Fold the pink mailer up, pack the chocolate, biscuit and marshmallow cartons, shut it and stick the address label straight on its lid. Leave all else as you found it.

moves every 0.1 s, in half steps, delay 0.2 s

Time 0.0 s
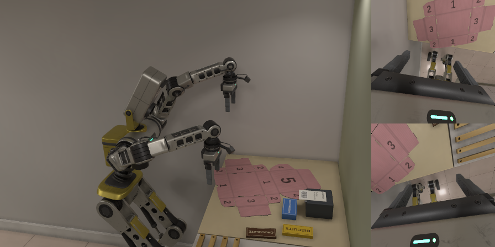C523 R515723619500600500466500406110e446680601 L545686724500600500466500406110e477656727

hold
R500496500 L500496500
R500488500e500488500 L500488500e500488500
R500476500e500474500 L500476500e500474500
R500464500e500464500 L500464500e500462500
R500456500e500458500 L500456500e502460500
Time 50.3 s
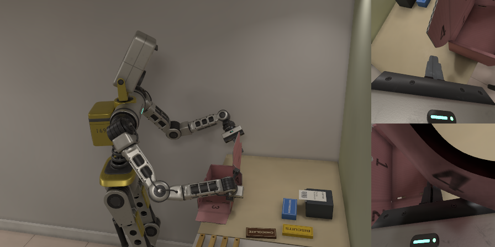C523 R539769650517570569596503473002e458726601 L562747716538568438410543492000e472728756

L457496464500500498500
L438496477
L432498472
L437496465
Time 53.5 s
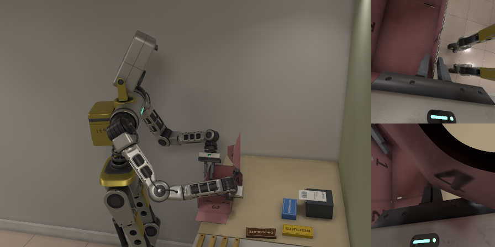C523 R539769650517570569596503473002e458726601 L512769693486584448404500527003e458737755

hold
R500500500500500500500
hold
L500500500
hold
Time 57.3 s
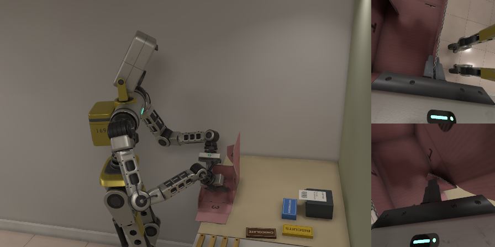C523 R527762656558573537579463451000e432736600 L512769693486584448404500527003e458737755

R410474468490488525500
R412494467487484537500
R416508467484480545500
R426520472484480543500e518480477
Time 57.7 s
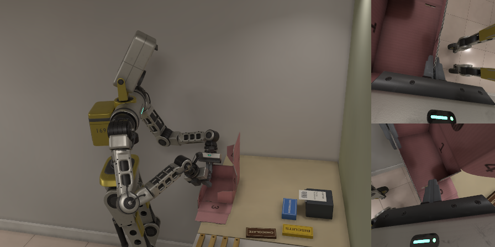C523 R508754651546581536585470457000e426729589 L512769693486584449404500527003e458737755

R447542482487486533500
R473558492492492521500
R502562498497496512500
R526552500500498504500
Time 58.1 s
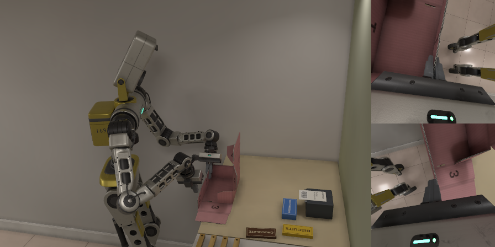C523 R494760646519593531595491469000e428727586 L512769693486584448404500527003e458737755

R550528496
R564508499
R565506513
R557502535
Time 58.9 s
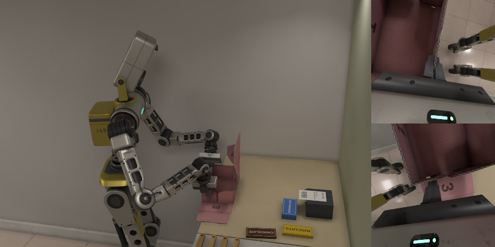C523 R512769654515594531596494471000e445732599 L513769693486585448404500526003e458737755

R479498536
R486492519
R500474506
R510452497500500498500e516494503
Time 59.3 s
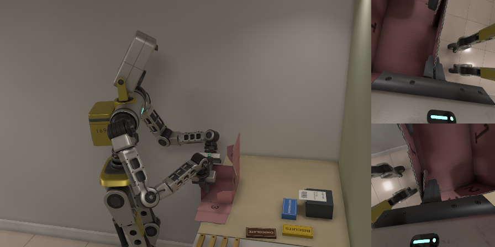C523 R509769663516594531595493471000e445734603 L512769693485584449404500528003e458737755

R511432483495502492500
R498434472489504485500
R475462462484508477500
R453488458482510472500
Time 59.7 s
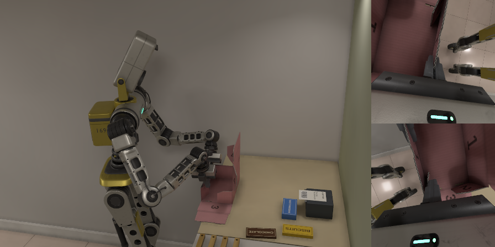C523 R510758661520594528595488470000e448732601 L513769693486585449404500527003e458737755

R443500457480510470500
R442504453479510468500
R438514449479510468500
R432526444482510470500
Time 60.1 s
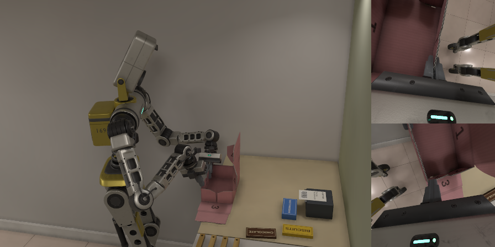C523 R501754652541590513588465467000e433730591 L512769693486585449404500527003e458737755

R431540438486508475500
R439556441488504479500
R460576451488504479500
R485592461490504477500
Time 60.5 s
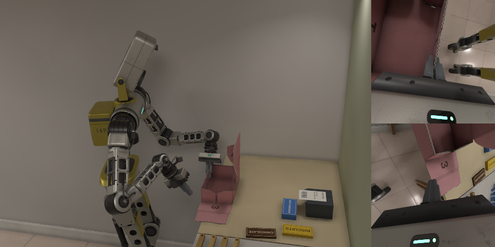C523 R486761640559580500576444467000e411720579 L512769693486585449404500527003e458737755

R512598473492504477500
R538588479494504481500
R562562483497502488500
R570534484499502492500
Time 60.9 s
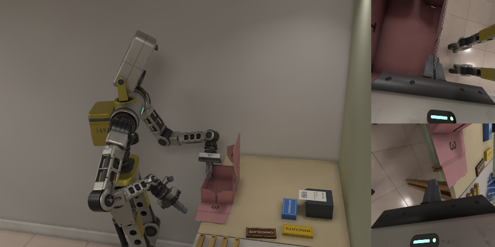C523 R484778633570571493566432469000e404720581 L512769693486585449404500527003e458737755

R555512487
R531502491
R512498495
hold
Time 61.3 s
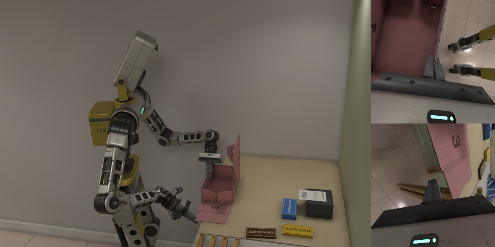C523 R497787629575566491561427469000e409726586 L512769693486585449404500527003e458737755

hold
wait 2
R500498502
R498496502
hold
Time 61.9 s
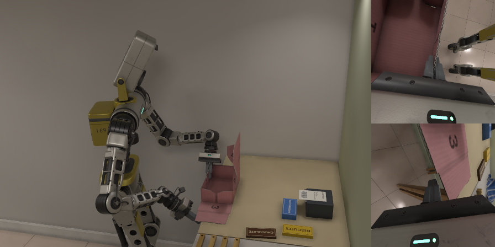C523 R498787629575566491561427469000e409726586 L512769693486585449404500527003e458737755

hold
R500498500
R500486500502500500500
R500470502508500499500
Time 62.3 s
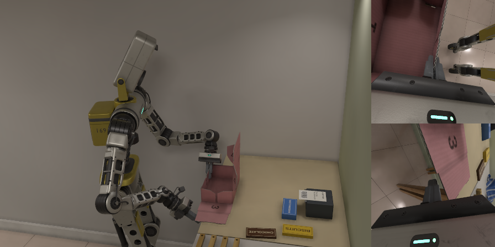C523 R498787629575566491561427469000e409726586 L512769693486585449404500527003e458737755

R501448508516500495500
R503432514527500492500
R506424523535500489500
R509424533541498489500
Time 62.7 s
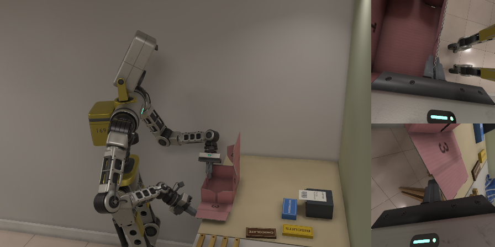C523 R498776631577564499559429461000e408721581 L513769693486584448404500527003e458737755

R514428543537498493500
R518434550528498500500
R522444550519504514500
R522454546514512527500
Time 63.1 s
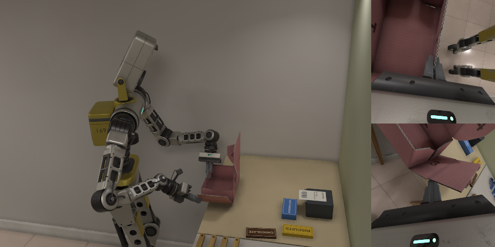C523 R500761639579559516556439444000e410718578 L513769693486584447404500526003e457737755

R521468536515522535500e575544536
R516480523521532536500
R517486515523538536500
R515488511525540536500
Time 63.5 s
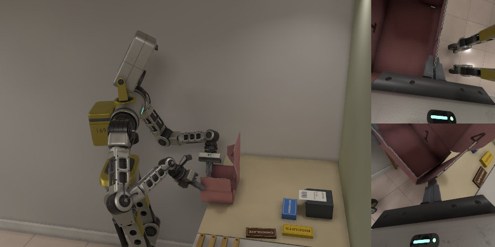C523 R505754647566574513558461428000e424726585 L513769693486584448404500527003e457737755

R517488511525540534500
R515492511525540534513
R515494509525540534500
R515494509525540534507
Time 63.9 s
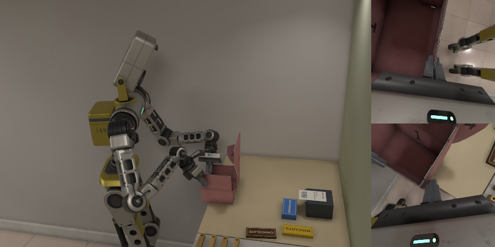C523 R508751650548587511540490409013e435734597 L512769693486584448404500527003e457737755

R515494509523540534500
R513496509523540534512e545502536
R513500509525540534500e546488508
R513502507525540534518e541478487
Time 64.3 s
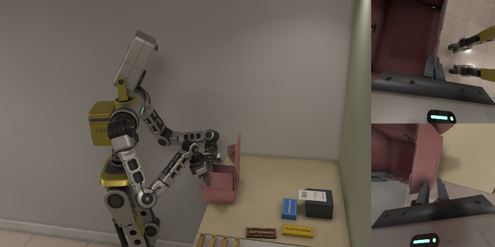C523 R511750651527595516511514402031e445736608 L513769693487584448403500526003e457737755

R513510507523538532500e533476485
R513522511518534530517e525480486
R513540517506522519500e519482486
R510554519491510509500e516490497
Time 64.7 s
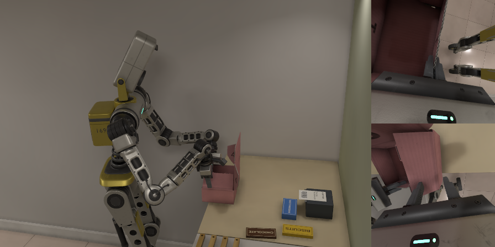C523 R513752654509596527479528406066e453731605 L513769693487585448403501526003e457737755

R505562512473504508500e523496518
R503562506463500509484
R500560496459500509500
R495556488463500509479
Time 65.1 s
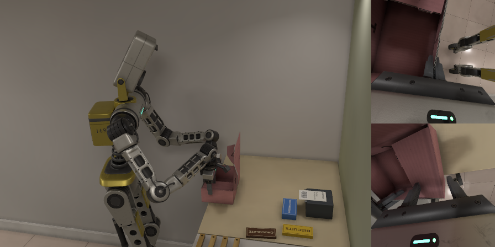C523 R515764657503599512473512404064e458730608 L512769693486585448404500527003e457737755

R495544486471500508500
R497528488479500506460
R499514490490500503460
R494516500496500502491
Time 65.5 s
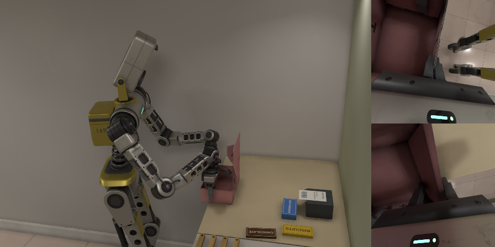C523 R514772653498599489473489404018e462729612 L513770695486585448403500526003e458737755

R492516497494500503494
R494518498492500503494
R494518498492502503494
R494518496488502505495
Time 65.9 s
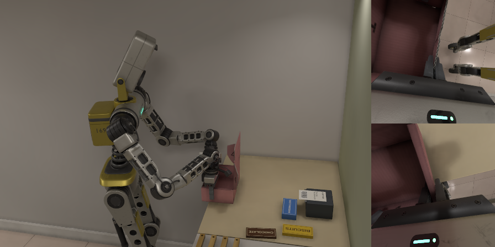C523 R514772653499600493474493404011e461729611 L513770695486585448403500526003e457737756

R494518496485502507495
R494518496485502507495
R492518495488502505500
R492518495490502505500
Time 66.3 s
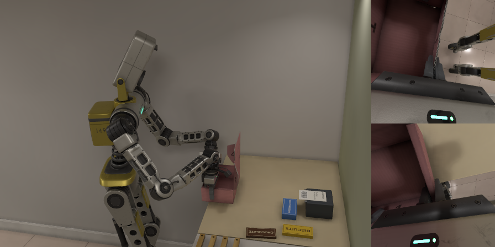C523 R514772653500600496474496404009e460729610 L513770694486585448403500526003e457737756

R492520495494502503500
R493520493498502502500
R495520494500502502500
R496520496502502502500
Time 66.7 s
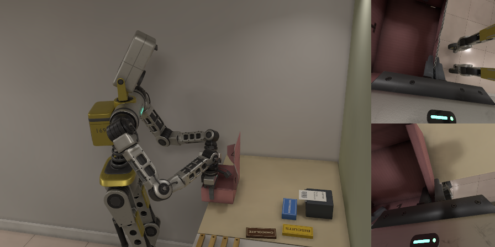C523 R514772653500600499473499404008e458730609 L512770694486585448404500526003e458737755

hold
hold
hold
R495520492500500502510
R491520483500500502509
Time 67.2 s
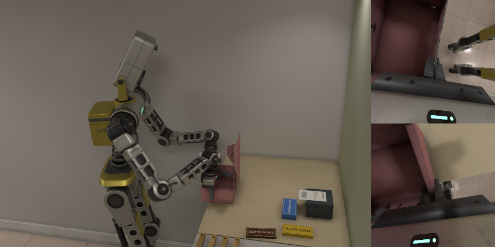C523 R514772653501600499473500404008e458730609 L512769694486585449404500526003e458737755

R496508482
R496500482
R497502486500502500500
R499506488
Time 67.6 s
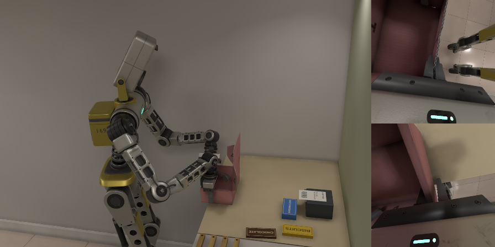C523 R512775650500600500474500404018e456730607 L512769692485584449404500528003e458737754

R499510490
R499516488
R499518488
R499516490500500500512
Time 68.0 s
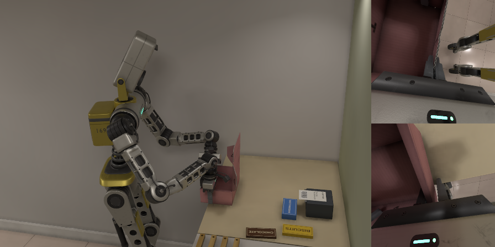C523 R512775650500600500473500404018e455730606 L512769692486585449404500528003e458737754

R500508498
R503494510
R505466516
R506436519
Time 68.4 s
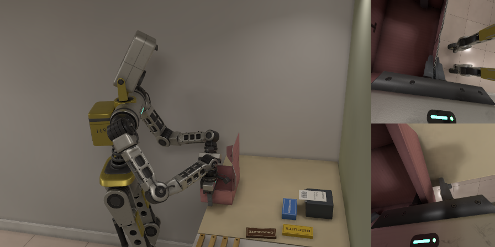C523 R513777650500600500473500404030e456731607 L512770693485585449404500527003e458737755

R505416512e535474493
R501414506e542458475
R500430500e539456471
R498452500e528466478
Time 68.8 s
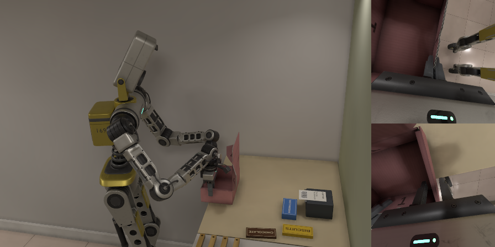C523 R513763653500600500473500404030e460728607 L512769693486585449404500527003e458737755

R498476500e513482489
R500492500
hold
R500502500500500500470
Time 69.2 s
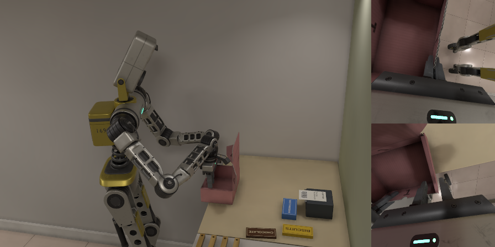C523 R513754652500600500473500404030e466721602 L512769693485585449404500527003e458737755

hold
R500500500
hold
hold
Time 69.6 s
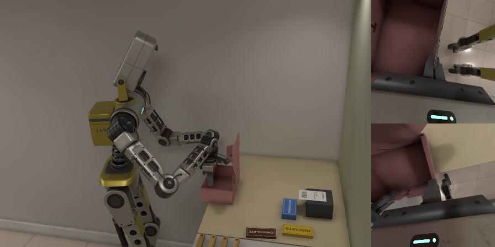C523 R513754652500600500473500404000e466721602 L512769693486585449404500527003e458737755

R500508500
R500516500e501494492
R500526500e501490486
R502530500e499496492
R500528500e496502498
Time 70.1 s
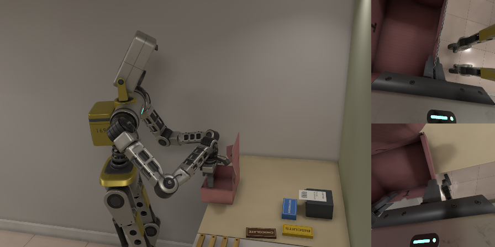C523 R513757652500600500473500404000e466720601 L512769693486585449404500527003e458737755

R500522500
R498524498
hold
hold
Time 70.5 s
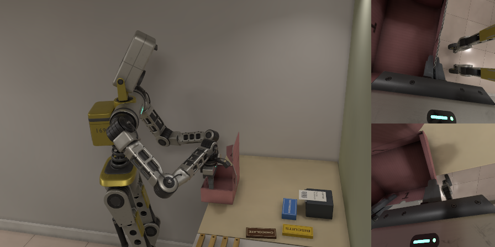C523 R514759653501600500473500404000e466719601 L512769693486585448404500527003e458737755

hold
R497510494
R497494490498498502500e501488486
R499476482498488496500e504472470
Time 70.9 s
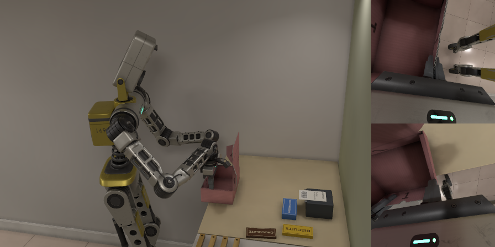C523 R513759653501600500473500404000e466720600 L512770693486585448404500527003e458737755

R502460476497474488500e501466460
R504466474496462482500
R508482477496456478500
R512492477496452478500
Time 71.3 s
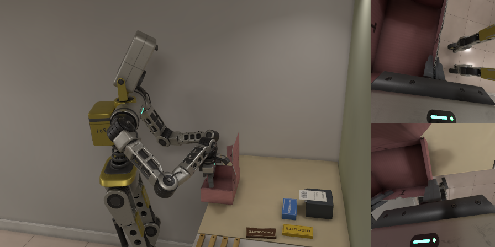C523 R514753648508600498490499400000e466714593 L512769693486585449404500527003e458737755

R512494477496450478500
R512494477496452478500
R510496477496452476500
R510496477496450476500e459486460
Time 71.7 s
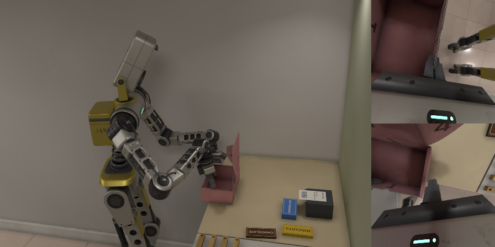C523 R516751643525597502526495403000e460710585 L512769693486585449404500527003e458737755

R510494477494450477500
R510494477494452477500
R512494477496452476500
R514496477496452476500
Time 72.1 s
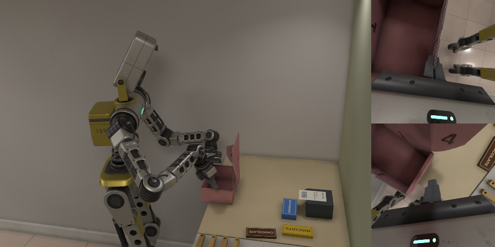C523 R518750638540591510557484419000e452705576 L512769693486585449404500527003e458737755

R518496477496452476500
R528494474498454474500
R543494469498460470500
R567492469502478470500
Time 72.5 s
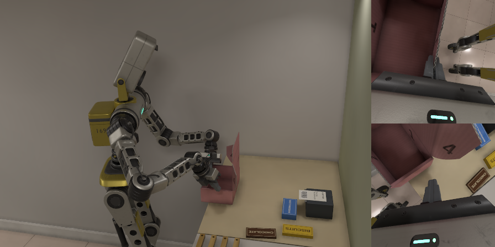C523 R523749633550583525577470444000e443699569 L512769693486585449404500527003e458737755

R586492475508496473500
R596492482512508475500
R587494491512510479500
R552496520507508487500
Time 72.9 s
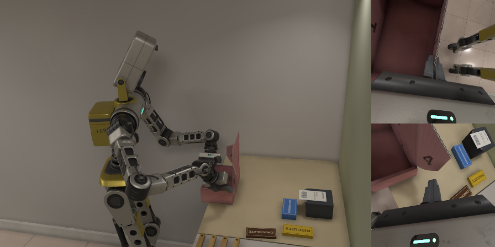C523 R540747627564570532574457448000e445700570 L512769693486585449404500527003e458737755

R514498549504504494500
R478500552502502498500
R452500542
R435506537
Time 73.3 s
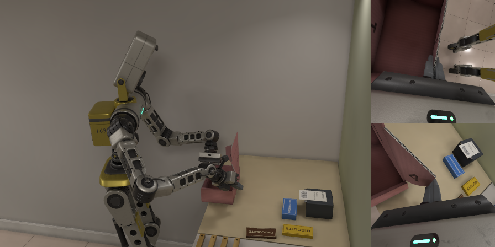C523 R545746633570564532568453444000e448705574 L513770694486585448403499525003e457737755

R433506539
R440500549
R454500550
R475498560500500502500
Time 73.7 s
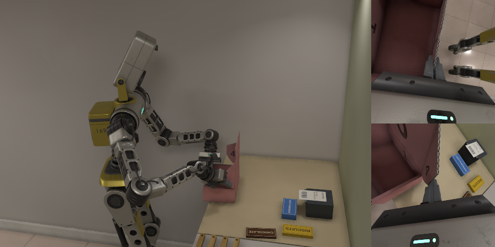C523 R532747640570564532569454444000e441707572 L513769694487584448403500524003e457737755

R497496566498498506500
R523492560493496509500
R542490550489492515500
R556490531484492519500
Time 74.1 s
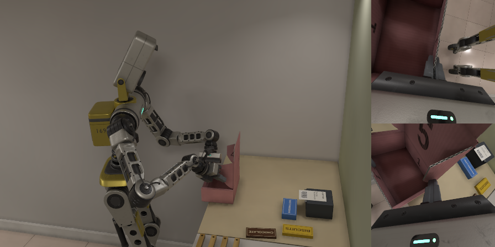C523 R531746652567568531571455446000e448713579 L513769693486584448403500526003e457737755

R561490515484492519500
R560492501489492513500
R559494493493494509500
R557498487496498506500
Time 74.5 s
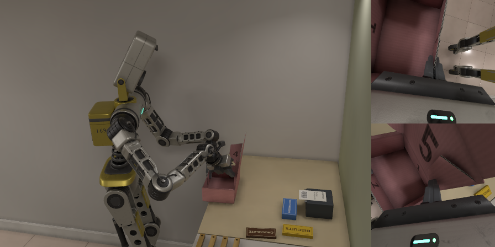C523 R543744656555579527580459455000e464711588 L513769693487584447403501525003e457737755

R553498484496498504500
R543498486
R529496490498500500500
R502484500
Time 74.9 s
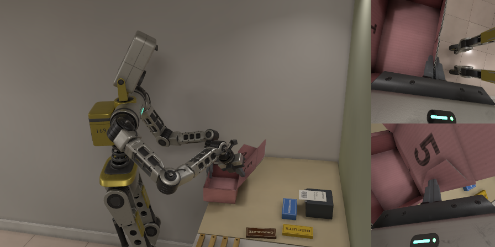C523 R553744654551582526582462458000e470708593 L513769693488585448403501524003e457737755

R477468510
R465462515
R465464515e497488488
R477478510
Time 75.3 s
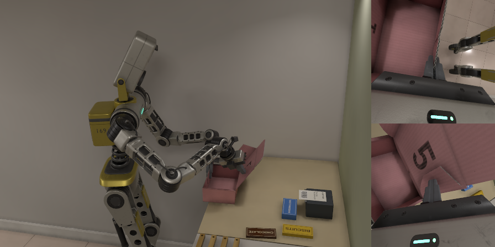C523 R550739655551582525582461458000e471707592 L513769693487585448403501525003e457737755

R490494503
hold
hold
R478504494496500504540
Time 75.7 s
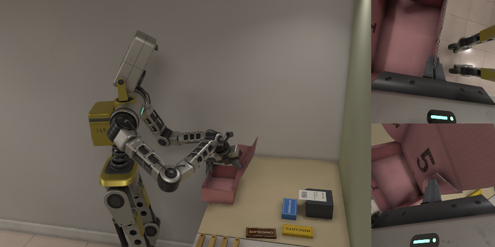C523 R547736657552582525582461458000e470706591 L513769693486585448404500526003e457737755

R455504486491498507540
R428506476487496511540
R409508464485498515540
R404510450488508519531
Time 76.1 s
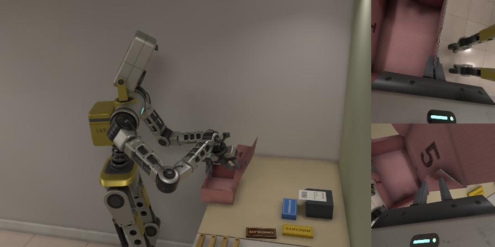C523 R538736654548585521584463461040e468705587 L512769693486585449404500527003e458737755

R413510433492522519500
R437510418498538520500
R459512410502550520500 L502500500
R474512407506556521500 L514500499500496500500
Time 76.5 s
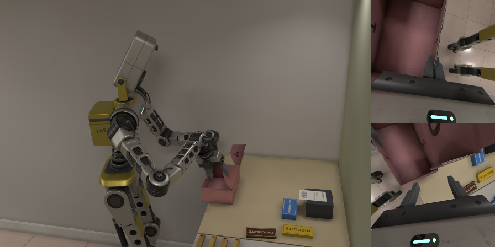C523 R522738643539591512584470455071e460703580 L512770693486585449404500527003e458737755

R478512408506558519500 L532500499500490500500
R478510408507558517500 L552500498500484500500
R478510408507558517500 L566500499500480500500
R480510408507558517500 L572500498500478500500
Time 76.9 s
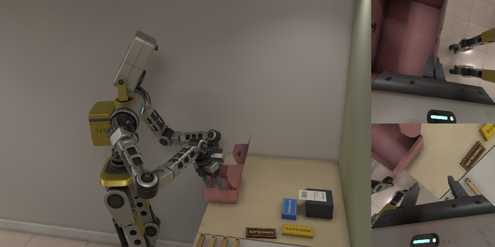C523 R516740623528596502561483423071e451699572 L517769693488585448403500522003e459736754

R480510408507558517500 L574500498500476498500
R478510408507558517500 L574502498500476498500
R478510408509558517500 L574502498500478500500
R479512410509556517500e475472486 L574502498500478500500
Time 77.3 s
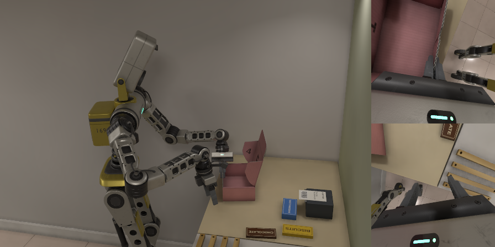C523 R510743600514599497518494402071e440692566 L535769693498585447400500504003e469730749

R481512412507554517500e481474488 L570502498502478500500
R484508430505544512500 L556502499500482500500
R488504451503530508500 L540502499502486500500
R494502475500516504500 L520502500
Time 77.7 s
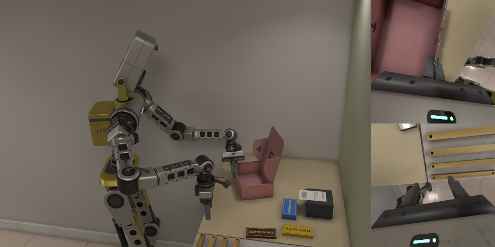C523 R507745584503600499483500402071e437688563 L548769692505584447400500490003e476725745

L506502500500498498500
hold
hold
hold
